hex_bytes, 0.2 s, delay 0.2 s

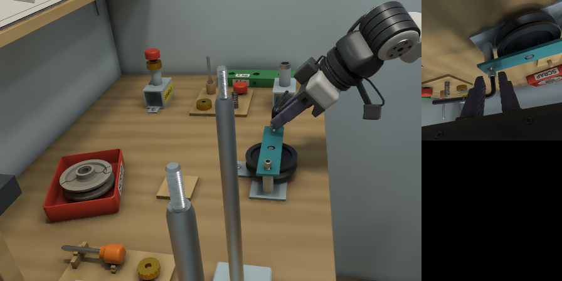R 99 340 616, -65 72 26, -37 0 -93, 21. Base. Camera 421, -4 52 85, 100 8 0

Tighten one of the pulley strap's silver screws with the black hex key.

81282875A802987801FFF800800800
